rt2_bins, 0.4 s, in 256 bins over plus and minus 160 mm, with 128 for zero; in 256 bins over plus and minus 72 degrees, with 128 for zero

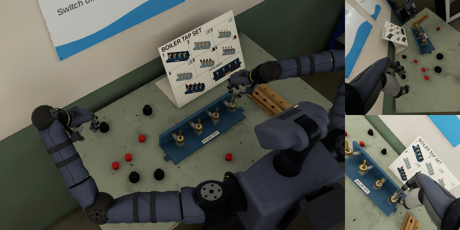R 476 -121 991, 0 0 -100, 90 44 0, 3, tips 15 34 124, 16 59 125, 7 45 63, -10 42 56, -22 41 51. L 480 481 1093, 1 0 -100, -44 90 0, 35, tips 15 -22 124, 24 -72 125, 6 -72 126, -10 -40 66, -21 -39 59. Base. Camera -253 512 2139, 53 -25 -81, -43 -90 0

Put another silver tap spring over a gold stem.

0 117 213 131 127 128 133 254 128 128 128 128 128 128 128 128 128 128 128 128 128 128 128 128 128 128 128 128 128 163 128 128 128 128 128 128 128 128 128 128 128 128 128 128 128 128 128 128
